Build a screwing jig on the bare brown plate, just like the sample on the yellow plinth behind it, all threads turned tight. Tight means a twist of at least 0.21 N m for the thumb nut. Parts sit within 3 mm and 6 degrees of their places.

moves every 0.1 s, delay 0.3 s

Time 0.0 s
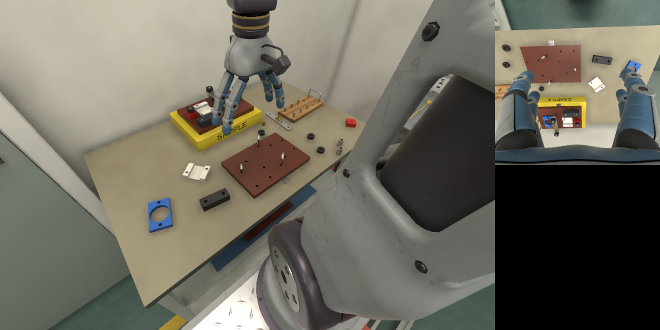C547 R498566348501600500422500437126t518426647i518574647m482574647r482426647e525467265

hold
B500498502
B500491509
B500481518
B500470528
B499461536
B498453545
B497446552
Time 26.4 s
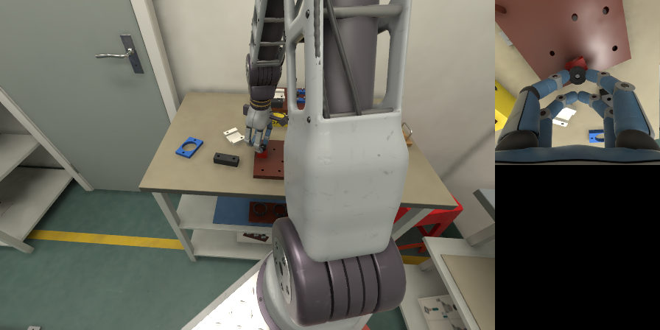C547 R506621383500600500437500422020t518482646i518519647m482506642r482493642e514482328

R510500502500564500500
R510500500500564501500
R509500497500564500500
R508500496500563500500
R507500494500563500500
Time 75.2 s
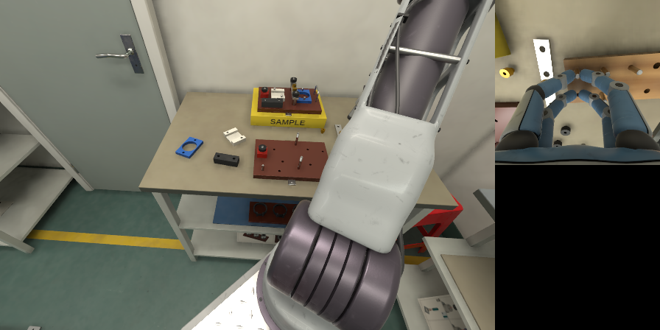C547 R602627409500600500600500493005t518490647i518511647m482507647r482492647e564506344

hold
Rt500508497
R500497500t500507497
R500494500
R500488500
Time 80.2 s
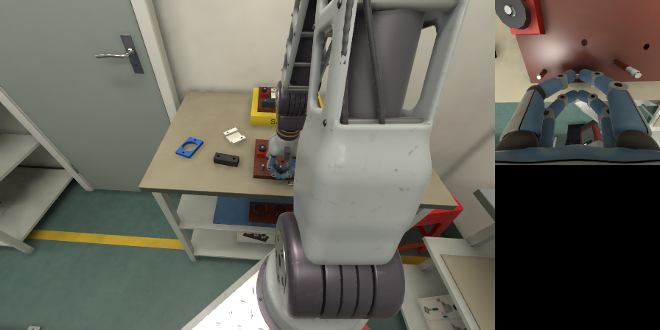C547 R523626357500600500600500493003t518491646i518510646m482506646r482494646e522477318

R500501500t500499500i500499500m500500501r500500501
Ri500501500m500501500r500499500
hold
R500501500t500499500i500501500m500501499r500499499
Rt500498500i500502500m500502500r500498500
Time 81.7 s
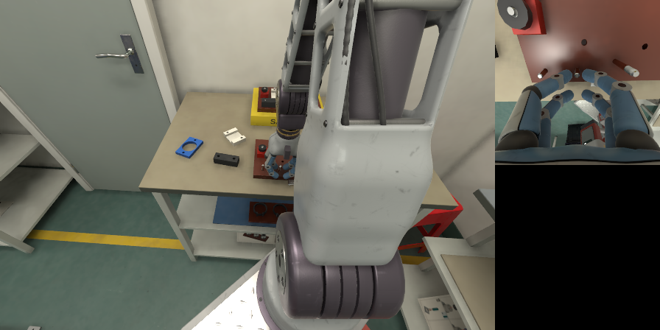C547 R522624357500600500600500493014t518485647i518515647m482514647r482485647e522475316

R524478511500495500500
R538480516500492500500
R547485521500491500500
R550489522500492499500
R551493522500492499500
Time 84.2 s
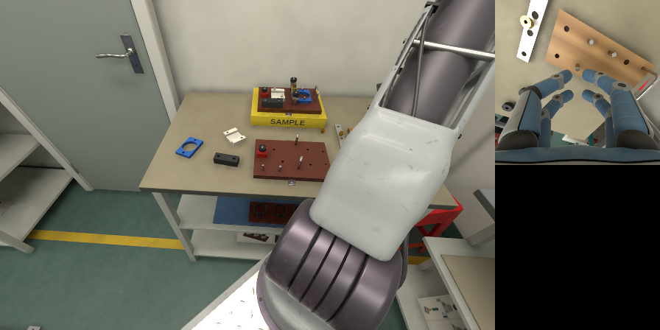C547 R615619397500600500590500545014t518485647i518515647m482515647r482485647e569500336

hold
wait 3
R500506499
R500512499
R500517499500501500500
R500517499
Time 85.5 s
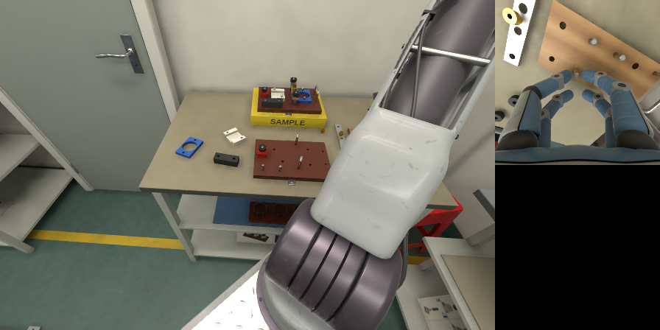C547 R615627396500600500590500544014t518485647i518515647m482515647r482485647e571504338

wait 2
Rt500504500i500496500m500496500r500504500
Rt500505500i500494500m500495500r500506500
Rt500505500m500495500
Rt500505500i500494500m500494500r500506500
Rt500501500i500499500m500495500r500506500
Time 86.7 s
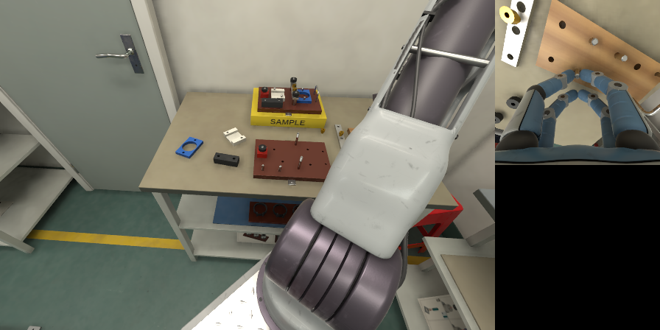C547 R615627396500600500590500544005t518490647i518511647m482507647r482493648e571504338

R500490500m500491496
R500485500
R496479500500498500500
R489475499500495500500
R475473497500492500500
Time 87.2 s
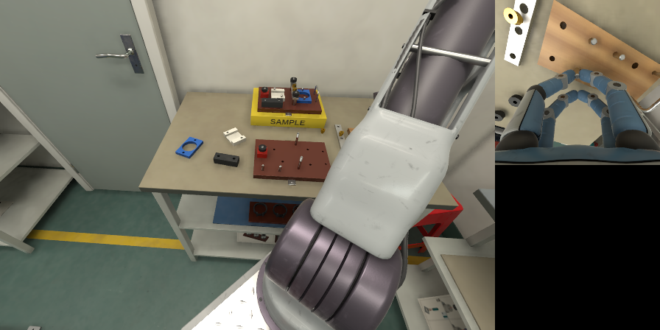C547 R615624396500600500590500544003t518490647i518509647m482506646r482494646e570502337

R460474495499488500500
R448477493499486500500
R444481493500486500500
R442486492500487501500
R441489493500487501500
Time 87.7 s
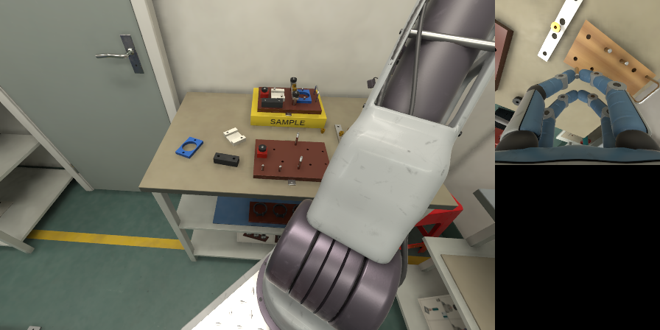C547 R601612395500600500582500557003t518490647i518509647m482506646r482494646e559492331

R441492493499487501500
R441494493499487500500t500507497i500489495m500493497r500507497
R441498493500487500500t500508497i500488495m500492496r500508496
R441500492500487501500i500489495m500493497r500508497
R441503492500487501500t500507497i500490496m500494497r500507497
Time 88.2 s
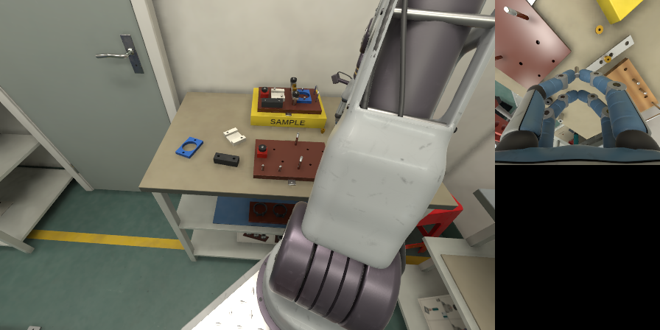C547 R571606391500600500567500574002t518491647i518509647m482506646r482494646e543482324

R441506493500486501500m500493497
R441510493500486501500m500494497
R443516493500486501500t500508497i500489495m500493497r500508497
R451521494500487500500i500488495m500492497r500509496
R463525495500489500500m500491496
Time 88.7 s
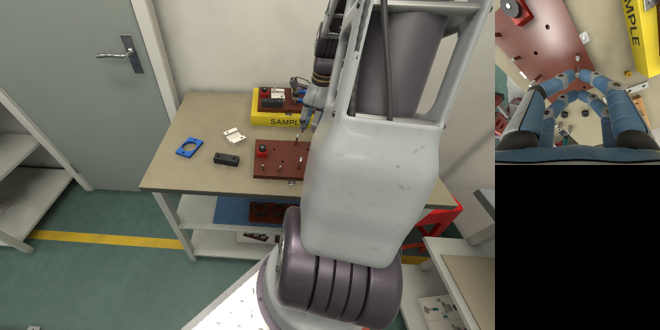C547 R542608388500600500547500588002t518491647i518509647m482506646r482494646e530478321

R477524497500492501500
R488519499500496501500i500489495m500492497r500508497
R496513499t500506498i500492497m500495498r500505498
R499508500t500505498i500493497m500496498r500504498
R500504500
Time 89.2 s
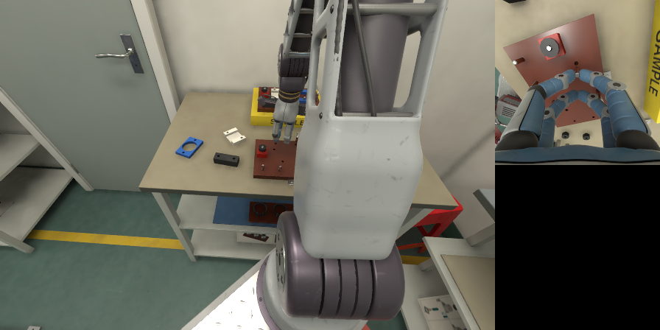C547 R525619385500600500532500595002t518491647i518509647m482506646r482494646e523481327

hold
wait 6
R501501500
R502503500501500501500
R503505500501500502500
R503505500501500502500
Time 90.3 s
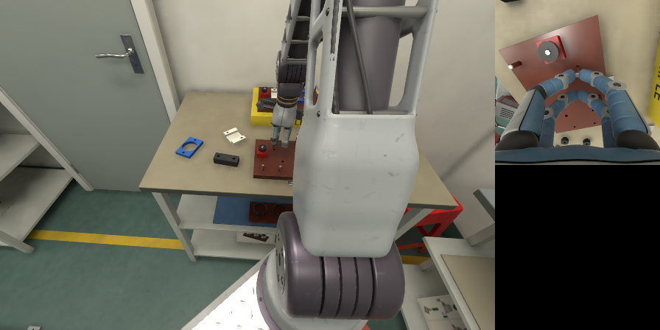C547 R525621385500600500532500595003t518491647i518510647m482506646r482494646e523482329

R502506500
R501506500
R500506500
R500506500
R500506500
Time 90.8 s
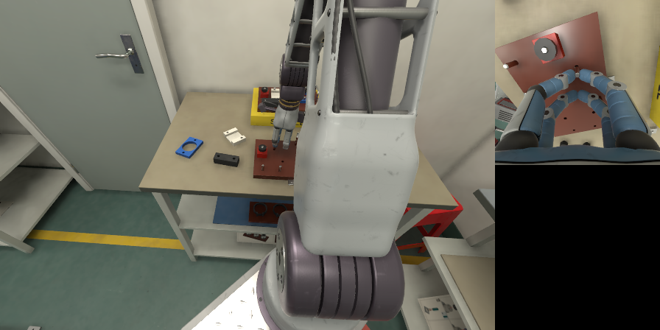C547 R526624385498600501532500595003t518491647i518510647m482507646r482494646e525483331

R500505500
R500503500
hold
hold
hold
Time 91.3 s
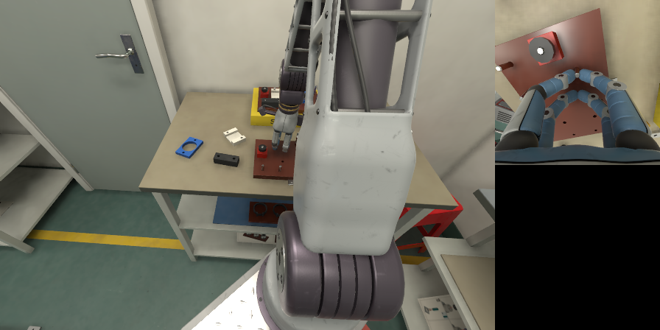C547 R526627385498600501532500595003t518491647i518510647m482507646r482494646e525485332

Rt500503499i500496498m500498499r500502499
R500501500t500501500i500499500m500499500r500501500
Rt500499500i500501500m500501500r500499500
hold
Rt500499500i500501500m500501500r500499500
Rt500498500i500501500m500502500r500498500
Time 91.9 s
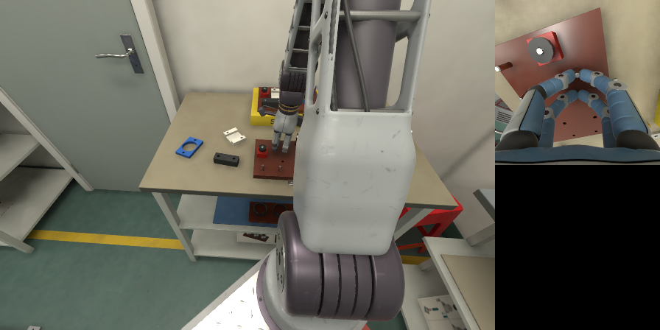C547 R526627385498600501532500595005t518490648i518511648m482507646r482493646e525485333

Rt500495500i500505500m500505500r500495500
Rt500495499i500505499m500506500r500493500
R500498500t500497499i500503499m500505500
R500497500
R500494500m500502500
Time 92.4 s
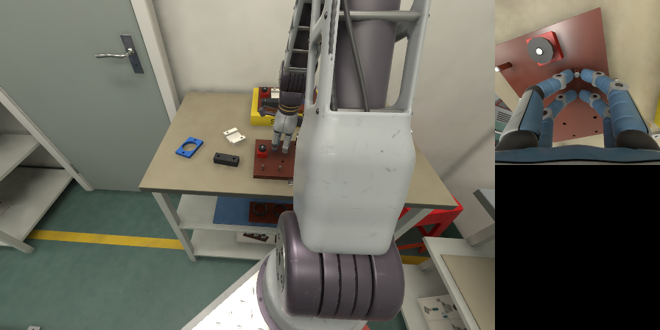C547 R526627385498600501532500595013t518485647i518514647m482512646r482489646e525485333

R500491500
R500486500
R501483500
R508480501
R518478503
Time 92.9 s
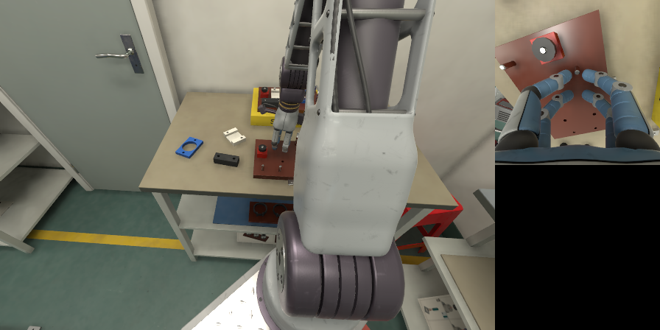C547 R526623385498600501532500595015t518484646i518515647m482515646r482485646e525483330

R533479505
R546483506
R554488508
R556492508499500499500
R556495508
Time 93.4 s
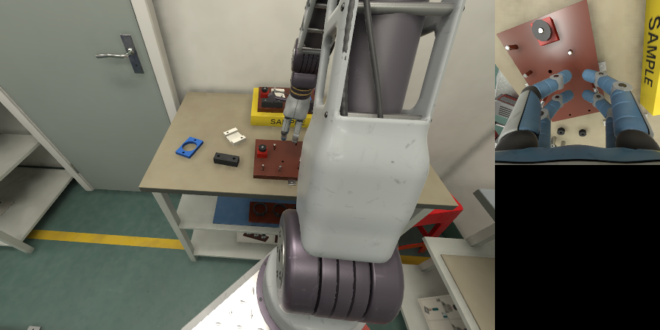C547 R538613387497600501532500595015t518484646i518515647m482515646r482485646e530480324

R557497508
R557498508
R557500508500500499500
R556501508
R556502508
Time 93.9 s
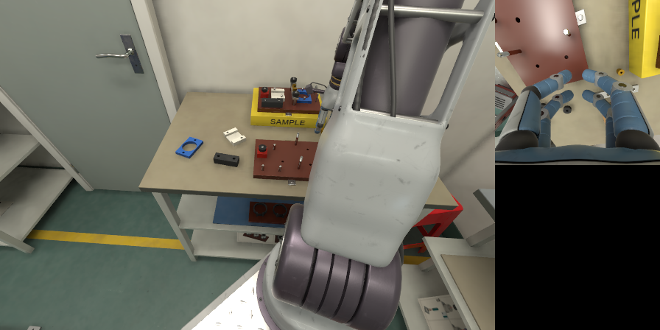C547 R566611391498600500532500595015t518484646i518515647m482515646r482485646e542483326

R556503508500500499500
R556504508
R556505508
R556505508500500498500
R556507508
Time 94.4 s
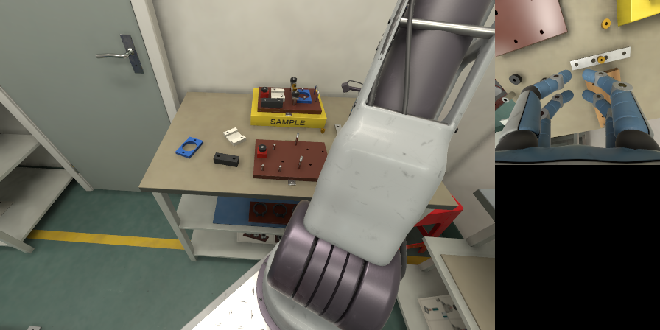C547 R594612395498600500532500595015t518484646i518515647m482515646r482485646e557490331

R554508508
R547510506
R537509505
R525509503
R516508503
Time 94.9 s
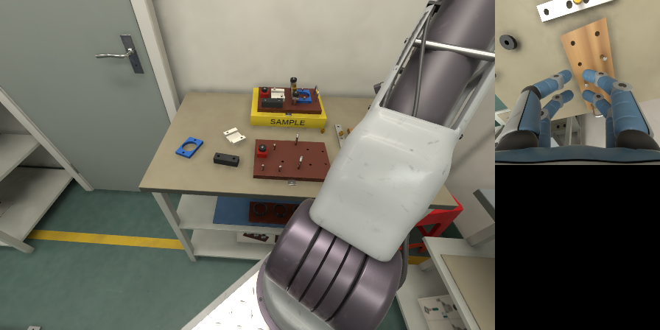C547 R621615398499600500532500595015t518484646i518515647m482515646r482485646e571502336

R508506501
R504503501
R501501500
hold
hold
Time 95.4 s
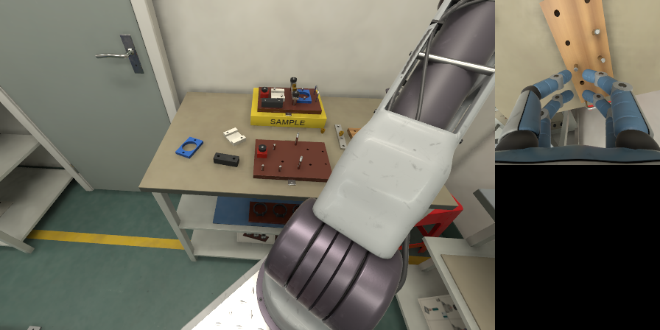C547 R629619399500600500532500595015t518484646i518515647m482515646r482485646e576507337

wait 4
R500506499
R499512499
R499517498
R499517499
R500515499
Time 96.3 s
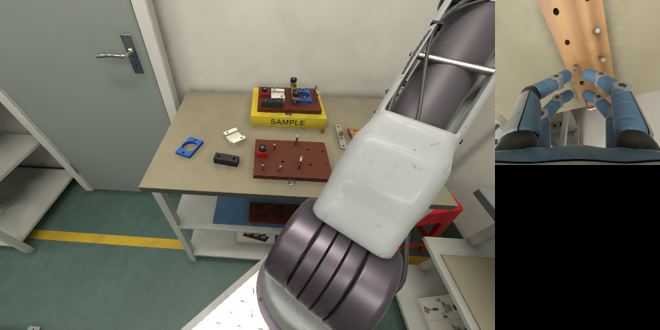C547 R629621399500600500532500595015t518484646i518515647m482515646r482485646e577508338

R500510500
R500504500
hold
hold
Rt500501500i500498500m500499500r500501500
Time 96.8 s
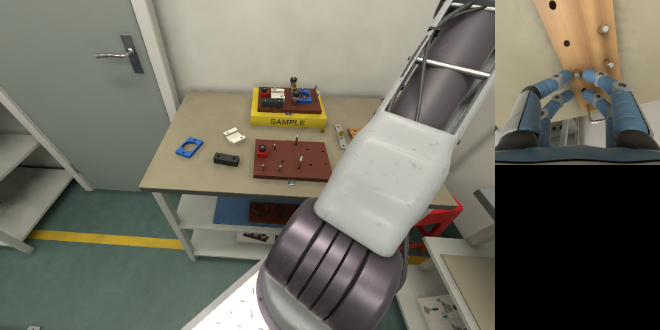C547 R628627399500600500532500595015t518484646i518515647m482515646r482485646e578511339

Rt500505500i500495500m500496500r500505500
Ri500495500
Rt500505500i500495500m500496500r500505500
Rt500505500i500495500m500496500r500505500
Rt500499500i500499500m500496501r500505500
Rt500499500m500496500r500505500
Rm500495500
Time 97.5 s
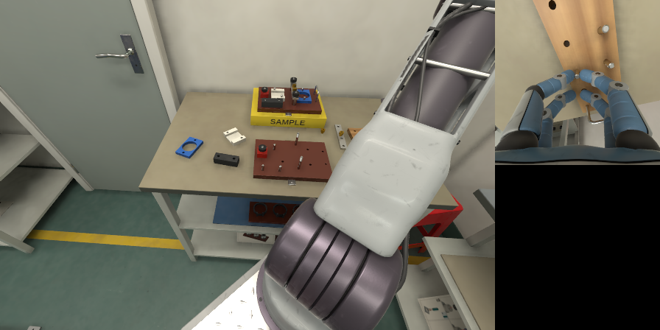C547 R628627399500600500532500595005t518490647i518511647m482511646r482491647e578511339

Rt500505498i500495498m500497498r500503498
Rt500508497i500490496m500492496r500508496
Rt500509497i500488495m500491495r500509495
R500497500
R500494500t500507497
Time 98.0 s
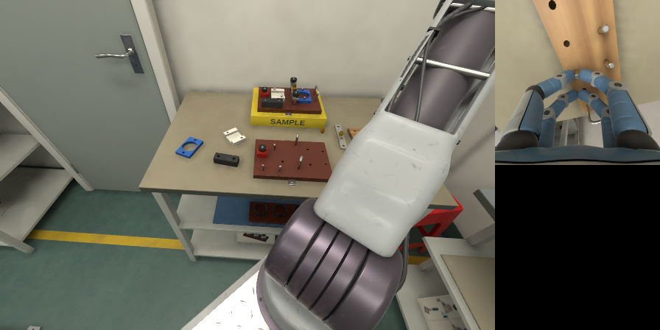C547 R628627399500600500532500595004t518490646i518510647m482507646r482495646e578511339

R500487500
R498483499
R489481496
R478484493
R463484490
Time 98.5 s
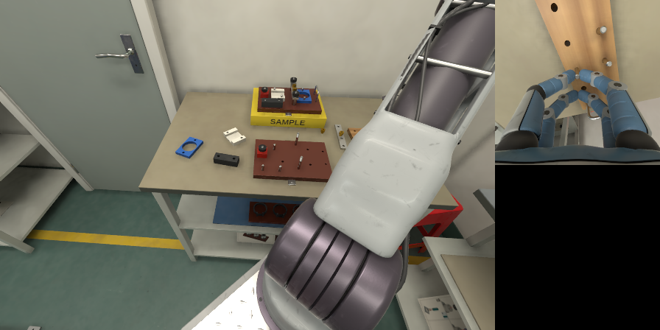C547 R628623399500600500532500595003t518491646i518510647m482507646r482495646e577508338

R452486487
R446488484
R445491483
R445492484
R445493484
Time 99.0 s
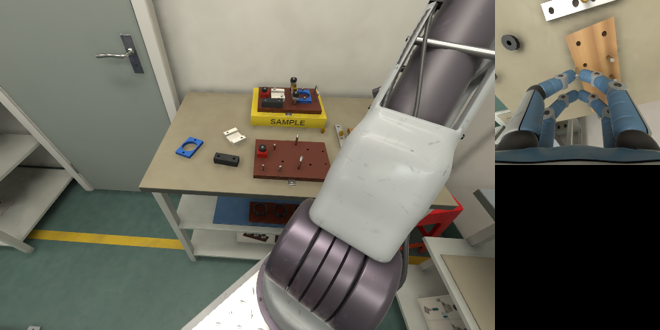C547 R610615393500600500532499595003t518491646i518510647m482507646r482495646e565495332

R445494484
R445495484
R445495484
R445496484
R444497484
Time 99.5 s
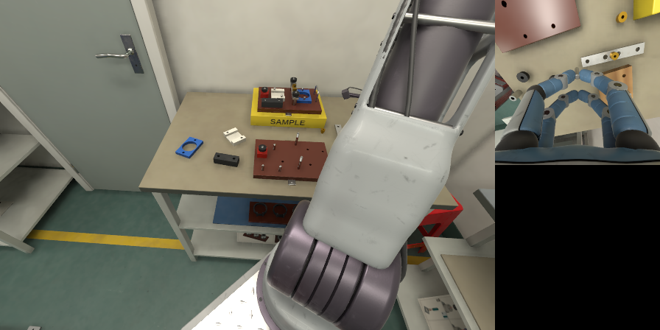C547 R582612385501600500532499595003t518491646i518510647m482507646r482495646e549484324

R444498484
R445499484
R445501484
R445505484
R447508484
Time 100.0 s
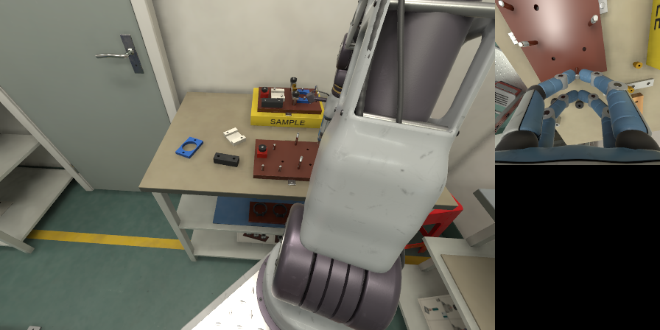C547 R554610377501600500532499595003t518491646i518510647m482507646r482495646e535477317

R459515488
R474520493
R488521497
R496516498
R500510500
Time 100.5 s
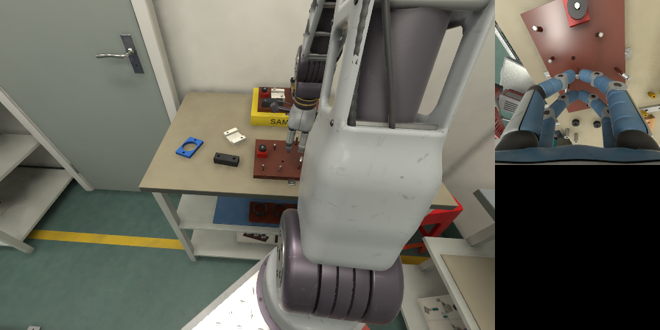C547 R532616371501600500532499595003t518491646i518510647m482507646r482495646e526476316

R501505501
R500502501
hold
R500500500
hold
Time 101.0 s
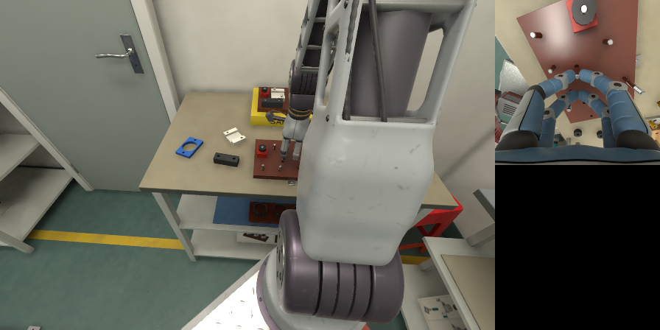C547 R531621371500600500532500595003t518491646i518510647m482507646r482495646e526478320

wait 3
R500501500
R500504500
R500506500
R500506500
R500506500
R500506500
R500507500
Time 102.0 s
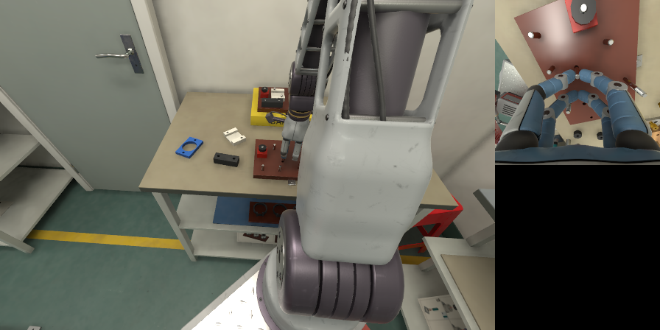C547 R531622371500600500532500595003t518491646i518510647m482507646r482495646e527478322

R500499500
hold
hold
R500501500
hold
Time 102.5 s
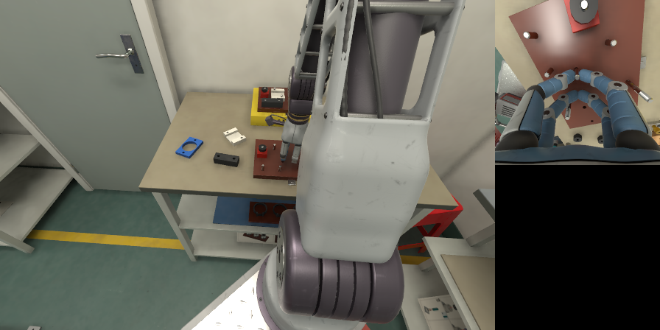C547 R531624371500600500532500595003t518490646i518509647m482507646r482495646e527479323

hold
R500496500
R500493500
hold
R500498500
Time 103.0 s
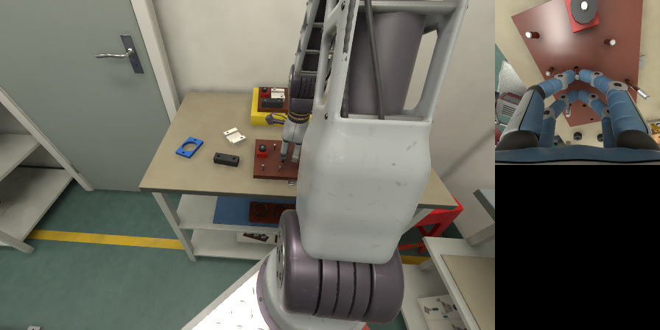C547 R531623371500600500532500595003t518490646i518509647m482507646r482495646e527479322

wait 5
R499501500
R499504499501500501500
R499506499502500502500
R500506499
R500506500
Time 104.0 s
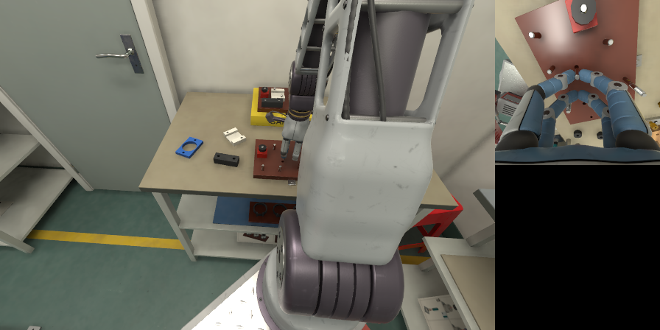C547 R531622371500600500532500595003t518490646i518509647m482507646r482495646e526478321

R501506500
R501507500
R500506500
R500506500
hold
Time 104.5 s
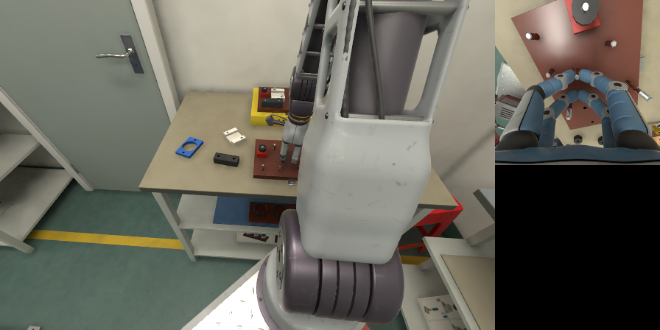C547 R531625370498600502532499595003t518490646i518509647m482507646r482495646e527479324

hold
hold
R500501500t500505498i500492497m500494497r500506497
Rt500502499i500497499m500498499r500502499
Rt500499500i500501500m500501500r500499500
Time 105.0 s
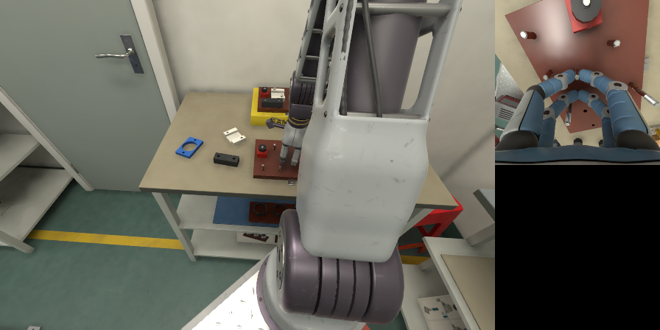C547 R531627370498600502532499595003t518490646i518509647m482507646r482495646e527480325

hold
Rt500499500i500501500m500501500r500499500
Rm500501500r500499500
Rt500497500i500503500m500503500r500497500
Rt500496500i500504500m500505500r500493500
R500498500m500505501
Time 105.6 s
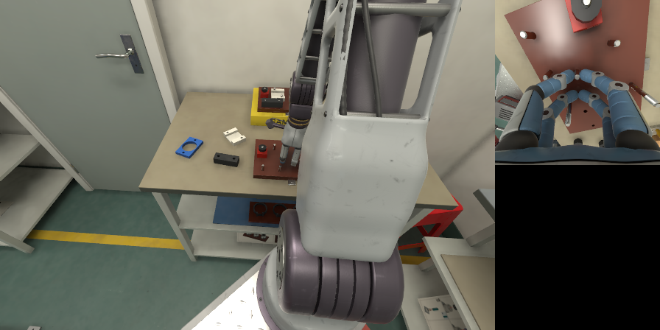C547 R531627370498600502532499595007t518488647i518511647m482509646r482493646e527480325

R500494500t500499500r500494501
R500488500m500503501
R500482500m500502500
R500474500r500499500
R502470501
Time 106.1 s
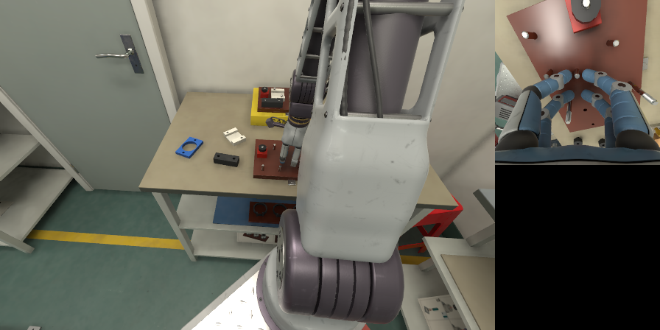C547 R531625370498600502532499595014t518485647i518515647m482514647r482486647e527479323

R517473507
R535481515
R547488520
R550494521
R550497521
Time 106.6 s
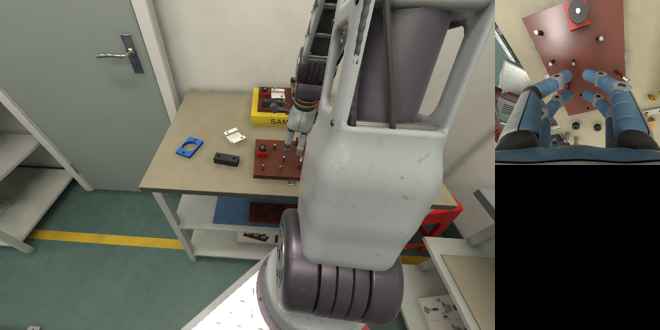C547 R537613373498600502532498595014t518485647i518515647m482515647r482485647e529475314

R550499521
R550499521500500499500
R551501522
R551501522
R550502522500500499500
